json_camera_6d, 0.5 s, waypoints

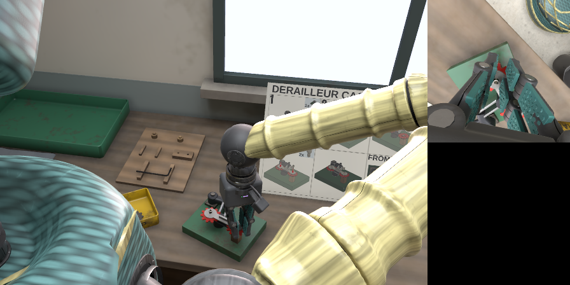R 58 187 1051, 1 79 62, -96 17 -20, 15. Camera 897, -1 -78 -62
{"arm": {"position": [0.058, 0.187, 1.051], "rotation": [0.264, 0.596, -0.758, -0.964, 0.168, -0.204], "gripper": 0.015}}

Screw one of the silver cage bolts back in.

{"arm": {"position": [0.068, 0.182, 1.057], "rotation": [0.947, 0.192, -0.256, -0.320, 0.587, -0.744], "gripper": 0.015}}
